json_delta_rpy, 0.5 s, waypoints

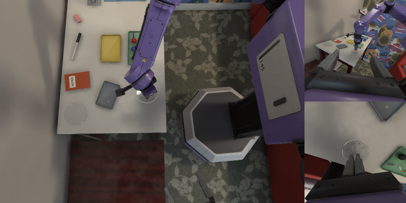R 475 -86 45, -10 -5 -99, 51 -86 -1, 7. L 391 260 209, 32 -94 -14, -94 -33 4, 94. Camera 473 168 916, -2 -23 -97, -100 8 0

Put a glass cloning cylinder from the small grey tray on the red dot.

{"right": {"position": {"x": 5.4, "y": 1.8, "z": -9.4}, "rotation": {"roll": -0.3, "pitch": 0.2, "yaw": -0.2}, "grip": 0.05}, "left": {"position": {"x": -0.2, "y": -0.2, "z": 0.2}}}
